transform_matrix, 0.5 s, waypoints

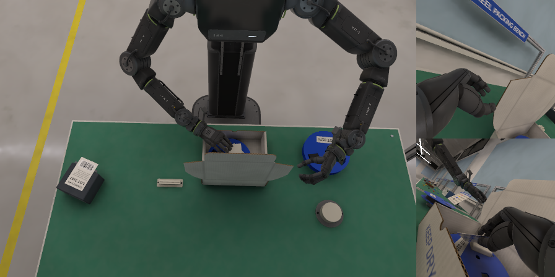R 422 -7 82, 30 65 -70, 48 53 70, 3, tips 12 30 104, 19 44 106, 3 48 105, -11 49 103, -23 43 92. L 550 231 197, 9 -94 -34, -98 -3 -18, 24, tips 13 -21 104, 18 -58 105, 3 -58 105, -10 -58 102, -23 -60 92. Base. Camera 891 -56 1194, -41 -3 -91, -4 100 -1
right matrix: -0.827 0.476 0.298 0.422 0.541 0.532 0.651 -0.007 0.151 0.700 -0.698 0.082; gripper: 0.003; thumb: 0.012 0.030 0.104; index: 0.019 0.044 0.106; middle: 0.003 0.048 0.105; ring: -0.011 0.049 0.103; little: -0.023 0.043 0.092
left matrix: -0.155 -0.983 0.095 0.550 -0.352 -0.035 -0.935 0.231 0.923 -0.178 -0.341 0.197; gripper: 0.024; thumb: 0.013 -0.021 0.104; index: 0.018 -0.058 0.105; middle: 0.003 -0.058 0.105; ring: -0.010 -0.058 0.102; little: -0.023 -0.060 0.092
base: 0.000 0.000 0.000

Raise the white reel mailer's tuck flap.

right matrix: -0.783 0.522 0.339 0.413 0.592 0.459 0.662 -0.018 0.190 0.719 -0.668 0.132; gripper: 0.025; thumb: 0.012 0.020 0.105; index: 0.018 0.058 0.106; middle: 0.003 0.058 0.105; ring: -0.011 0.058 0.103; little: -0.023 0.060 0.092
left matrix: -0.155 -0.983 0.095 0.550 -0.352 -0.035 -0.936 0.231 0.923 -0.178 -0.340 0.198; index: 0.018 -0.057 0.105; middle: 0.003 -0.059 0.105; ring: -0.010 -0.059 0.102; little: -0.023 -0.059 0.092
base: 0.000 0.001 0.000
